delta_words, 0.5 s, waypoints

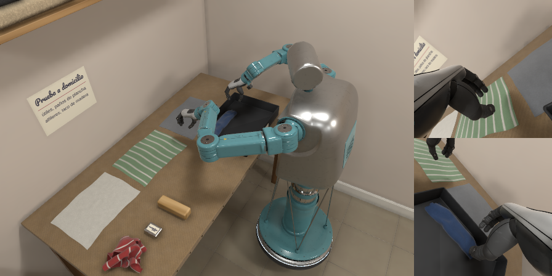R 99 1023 1428, 0 100 0, -92 0 40, 47, tips 15 16 124, 21 77 125, 4 78 125. L -170 1052 1254, -27 95 12, 87 30 -40, 30, tips 15 -24 124, 21 -69 125, 4 -69 125. Base. Camera 2006, -4 68 74, 100 6 0

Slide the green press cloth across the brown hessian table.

R right 0 close 1t499500500i500500500m500500500 L left 72 down 62 away 19 tipnear 1 ccw 4 tipright 3 close 11t500494500i500506500m500507500
